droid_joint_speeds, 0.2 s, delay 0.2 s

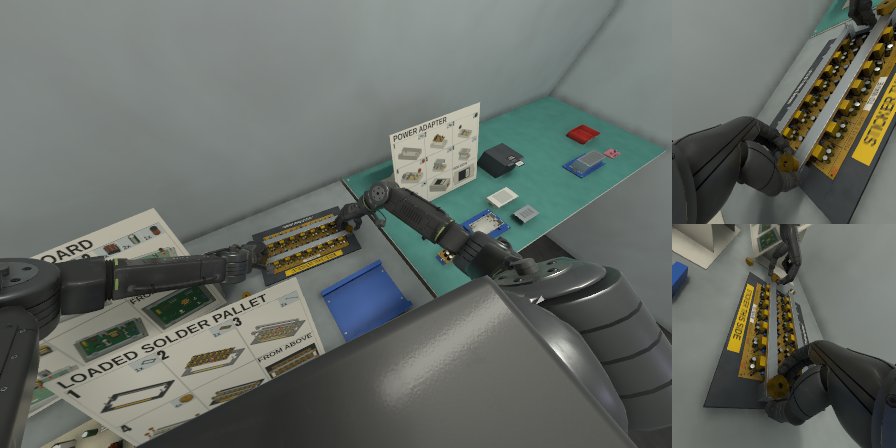R joints 20 39 -29 81 72 -60 -55, 497 -243 844, -1 -2 -100, 48 88 -2, 35, tips 12 17 104, 19 65 105, 5 62 105, -8 34 55, -18 33 49. L joints 77 25 -126 96 20 -43 96, 491 60 847, -1 1 -100, -93 36 1, 20, tips 13 -22 105, 20 -54 105, 5 -55 105, -8 -34 49, -18 -33 44. Torso joints 840. Base. Camera 120 -29 1499, 52 -23 -83, -40 -92 0

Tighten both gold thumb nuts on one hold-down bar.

[0.07, 0.05, -0.15, -0.02, 0.11, 0.02, -0.03, 0.58, 0.000, 0.000, 0.000, 0.002, -0.005, 0.001, 0.000, 0.000, 0.000, 0.000, 0.000, 0.000, 0.000, 0.000, 0.006, 0.18, -0.22, -0.35, -0.29, 0.06, 0.78, -0.33, 0.94, 0.000, 0.000, 0.000, 0.000, 0.000, 0.000, 0.000, 0.000, 0.000, -0.005, -0.004, -0.004, 0.000, 0.000, 0.000, -0.002, 0.000, 0.000, 0.00]
